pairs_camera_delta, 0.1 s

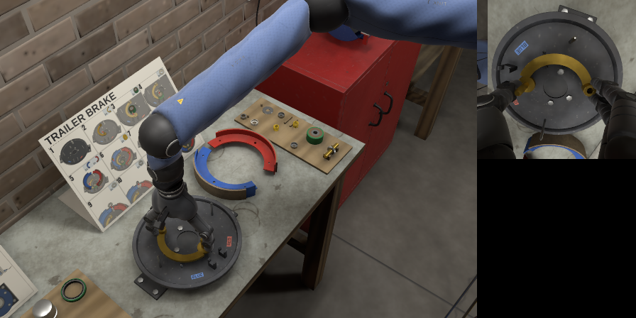R -141 189 1260, 5 68 74, -90 -28 32, 124, tips 0 -75 177, 15 72 178, -15 72 178. Base. Camera 1140, -1 -67 -74

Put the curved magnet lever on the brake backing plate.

position x=+0 y=+3 z=+3 rotation rx=-0.1 ry=+0.1 rz=+0.1 grip=-15 thumb thumb_x=+0 thumb_y=+26 thumb_z=+2 index index_x=+0 index_y=-24 index_z=+1 middle middle_x=+0 middle_y=-25 middle_z=+1 | base forward=+0 left=+0 turn_left=+0.0
